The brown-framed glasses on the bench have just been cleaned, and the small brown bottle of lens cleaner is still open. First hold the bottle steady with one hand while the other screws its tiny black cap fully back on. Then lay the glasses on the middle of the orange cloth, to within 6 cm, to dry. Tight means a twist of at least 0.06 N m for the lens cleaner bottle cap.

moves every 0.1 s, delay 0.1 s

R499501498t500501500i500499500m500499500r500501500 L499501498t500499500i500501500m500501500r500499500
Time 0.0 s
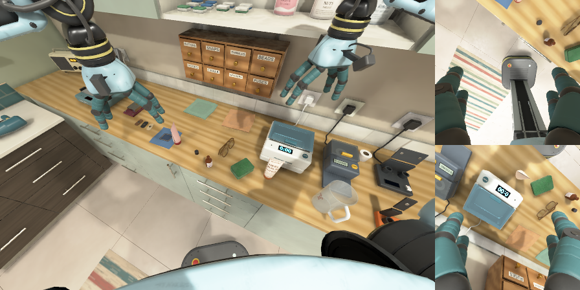C552 R561558337501600500401501486112t519434631i519566631m481566631r481434631e602520273 L444561320500600500599500515112t519566631i519434631m481434631r481566631e390519262

R493503497500496500500t500512500i500488500m500488500r500512500 L500504498502502500500t500488500i500512500m500512500r500488500
R484508496499489500500 L503509498505504500500
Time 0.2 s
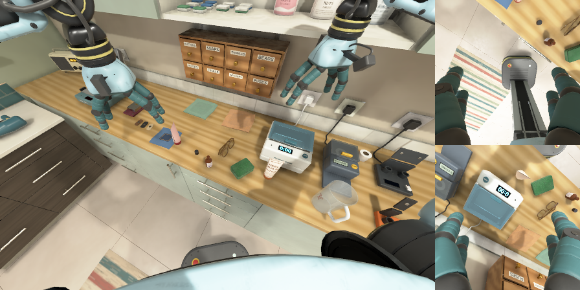C552 R561558337500600500401500485112t519435631i519565631m481565631r481435631e602520273 L444561320500600500599500515112t519565631i519435631m481435631r481565631e390519262

R470514494499479500500t500511500i500489500m500489500r500511500 L506515498510508501500t500489500i500511500m500511500r500489500
R457521492498469500500t500510499i500490499m500490499r500510499 L508521499513511501500t500491500i500511500m500511500r500489500
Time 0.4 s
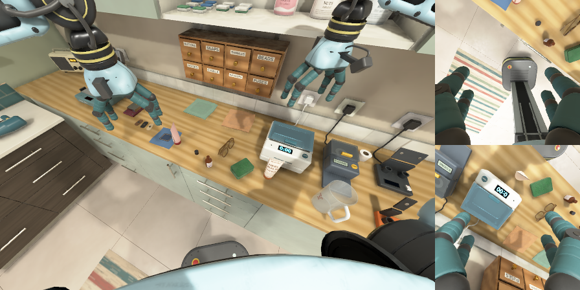C552 R559559337500600500402500479095t519445631i519556632m481556632r481444632e602520274 L445563320500600503599500512095t519555631i519444631m481444631r481556631e389519261

R447527493498460499500t500511500i500490500m500490500r500510500 L511527498517514501500t500495501i500508501m500508501r500492501
R441533496498453499500t500511500i500489500m500489500r500511500 L513533498521517500500t500482500i500526500m500526500r500474500
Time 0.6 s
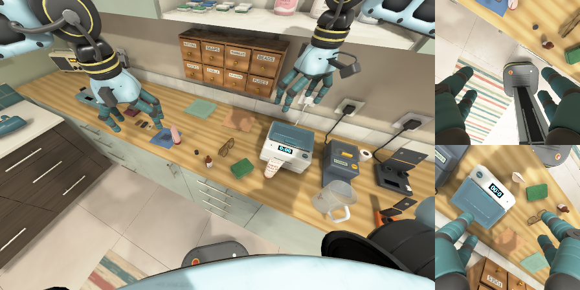C552 R552563336501600499407500463084t519450631i519551631m481551631r481449631e600520276 L446566320499599510600500506085t519551631i519449632m481449632r481551631e388520261

R439537500499449499500t500512500i500489500m500489500r500511500e467501533 L515537498523519499500t500497500i500505500m500505500r500495500
R440540504499447500500t500512500i500489500m500489500r500511500e464504534 L516540498525521497500t500484498i500524497m500524497r500476497
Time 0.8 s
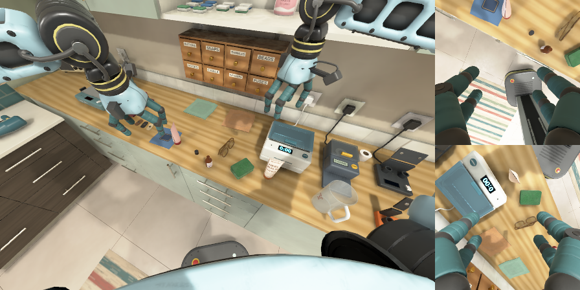C552 R543568336503600498420501441071t519457631i519545631m481545631r481455631e596519280 L449571320500598522600501497066t519542632i519460632m481460632r481540632e386522260

R441541507499445500500t500512500i500489500m500489500r500511500 L516541497526522496500t500507499i500490499m500490499r500510499
R442542510499445500500t500512500i500489500m500489500r500511500 L516543496526522494500i500490499m500490499r500510499
